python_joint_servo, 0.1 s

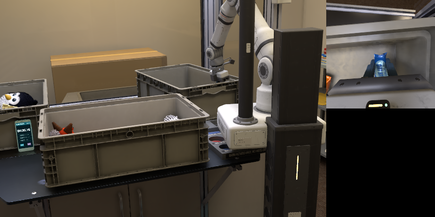R joints -17 40 104 -19 38 99, 581 114 116, 5 -20 -98, -92 -40 4, 30. Torso joints 561. Base. Camera -1403 472 626, 96 -2 -28, -3 -100 -5
arm.servo_j([-0.302, 0.701, 1.815, -0.340, 0.669, 1.735])
arm.gripper.move(0.030)
torso.move(0.561)
base.move(0.000, 0.000, 0.000)

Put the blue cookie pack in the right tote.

arm.servo_j([-0.293, 0.790, 1.818, -0.388, 0.578, 1.783])
arm.gripper.move(0.029)
